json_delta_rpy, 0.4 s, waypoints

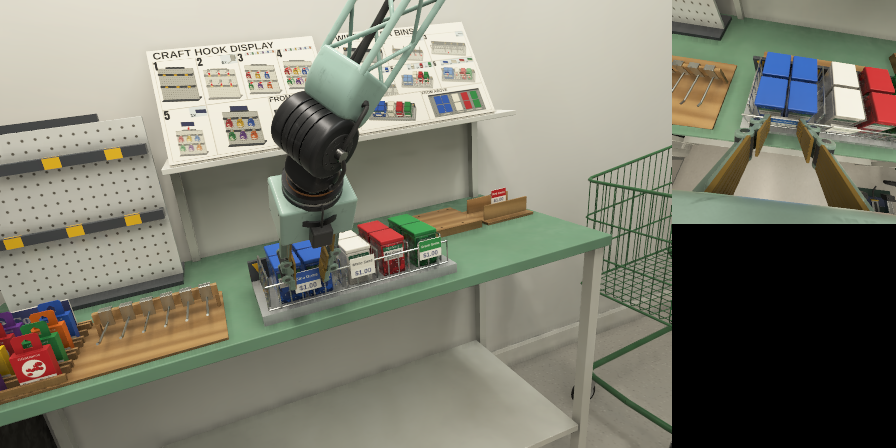R 530 847 95, 57 0 -82, 0 -100 0, 53. Base. Camera -180 981 425, 91 -26 -32, -31 -94 -12

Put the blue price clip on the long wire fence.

{"arm": {"position": {"x": 0.1, "y": 0.1, "z": -0.4}, "rotation": {"roll": 0.1, "pitch": 0.4, "yaw": -0.5}, "grip": 0.39}, "base": {"forward": 0.4, "left": 0.1, "turn_left": 0.0}}
